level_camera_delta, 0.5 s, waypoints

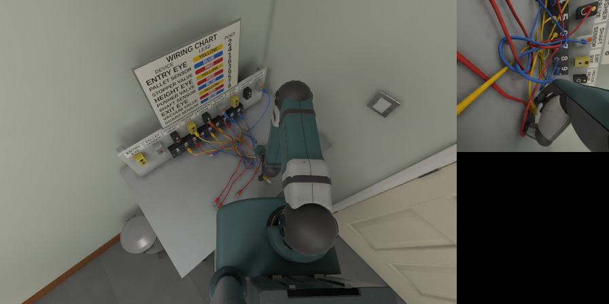R 205 937 497, 48 79 39, -58 -5 81, 2, tips 18 34 106, 19 58 108, 6 44 68. Camera 941, 0 88 47, 100 0 0

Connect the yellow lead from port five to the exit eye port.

R492476495500498500498t500504498i501495498m500501496
